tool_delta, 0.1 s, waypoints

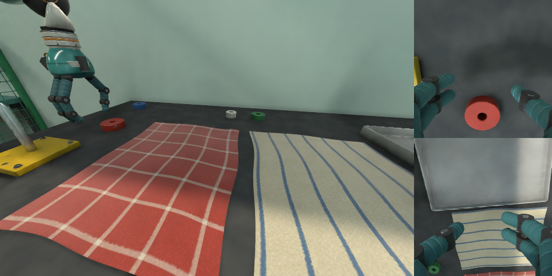R 378 -48 154, 0 100 -1, -26 0 -96, 46, tips 0 -33 145, 12 31 147, -12 31 147. L -323 118 373, 0 100 0, 24 0 97, 70, tips 0 44 145, 12 -43 147, -12 -43 147. Base. Head 14 29. Camera 161, 0 48 88, 100 0 0

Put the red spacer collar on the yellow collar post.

R500500500500500501501t500500500i500500500m500501500 L466501500501500501501t500501500i500499500m500499500 B500500500 E495499
